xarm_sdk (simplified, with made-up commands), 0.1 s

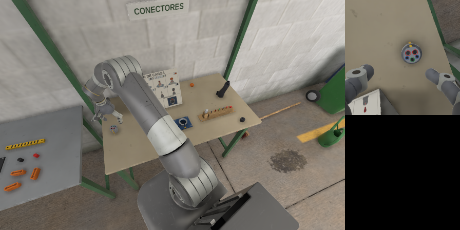R 697 134 146, -1 0 -100, 70 71 -1, 86, tips 0 -60 176, 30 120 161, 0 49 178, -30 120 161. Base. Camera 1 114 943, 50 -34 -80, -57 -82 0
arm.set_servo_cartesian([696.6, 134.4, 146.1, -179.6, 0.0, 135.3])
arm.set_gripper_position(480)
arm.move_thumb(0.0, -60.2, 176.3)
arm.move_index(30.3, 120.3, 160.9)
arm.move_middle(0.0, 49.2, 177.7)
arm.move_ring(-30.3, 120.3, 160.9)
base.move(0.0, 0.0, 0.0)

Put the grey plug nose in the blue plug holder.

arm.set_servo_cartesian([699.5, 135.1, 111.9, -180.1, -0.2, 129.3])
arm.set_gripper_position(517)
arm.move_thumb(0.0, -59.2, 175.3)
arm.move_index(30.3, 124.7, 156.9)
arm.move_middle(0.0, 56.2, 178.1)
arm.move_ring(-30.3, 124.7, 156.9)
